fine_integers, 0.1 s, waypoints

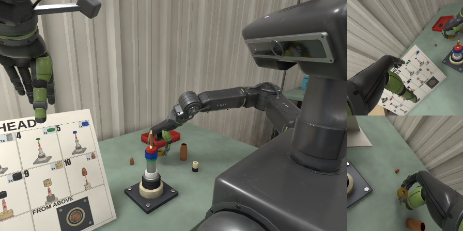R 506 -125 64, 0 0 -100, 94 34 0, 27, tips 15 24 124, 24 67 126, 6 67 125, -10 41 58, -21 40 53. L 411 245 318, 2 0 -100, -94 34 -1, 96, tips 15 12 123, 21 -106 124, 4 -106 125, -13 -107 122, -28 -104 102. Base. Camera -25 335 429, 68 -67 -30, -70 -72 3
50621,-12486,6383,17962,25719,-28,2737,1483,2417,12415,2415,6653,12575,606,6655,12481,-963,4076,5779,-2143,4027,5257,41111,24457,31801,-18030,25555,-119,9600,1503,1199,12309,2110,-10566,12423,396,-10620,12530,-1255,-10690,12154,-2813,-10438,10222,0,0,0

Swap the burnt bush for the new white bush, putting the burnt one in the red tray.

48469,-10395,11383,16215,26899,-34,1297,1576,3747,12106,2281,5823,12367,595,6248,12331,-969,4099,5728,-2100,4020,5252,41070,24469,31818,-18121,25454,-125,9600,1502,1196,12309,2112,-10564,12424,395,-10618,12530,-1257,-10691,12154,-2814,-10437,10222,-12,42,0
